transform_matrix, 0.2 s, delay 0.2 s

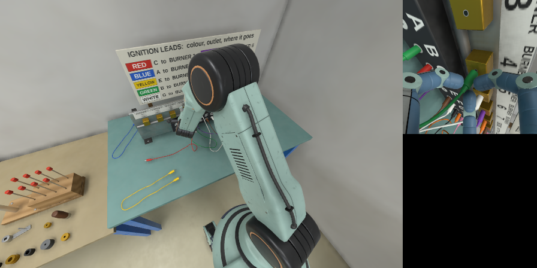R 620 32 987, 83 -26 -49, 25 -61 75, 16, tips 0 -18 132, 13 7 130, -14 8 132. Base. Camera 40 181 1547, 57 -24 -78, -38 -92 0
matrix: 0.501 0.249 0.829 0.620 0.744 -0.614 -0.265 0.032 0.443 0.749 -0.493 0.987; gripper: 0.016; thumb: 0.000 -0.018 0.132; index: 0.013 0.007 0.130; middle: -0.014 0.008 0.132
base: 0.000 0.000 0.000

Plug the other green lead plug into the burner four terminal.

matrix: 0.370 0.198 0.907 0.613 0.771 -0.610 -0.181 0.035 0.518 0.767 -0.379 0.987; gripper: 0.019; index: 0.015 0.008 0.132; middle: -0.015 0.009 0.132
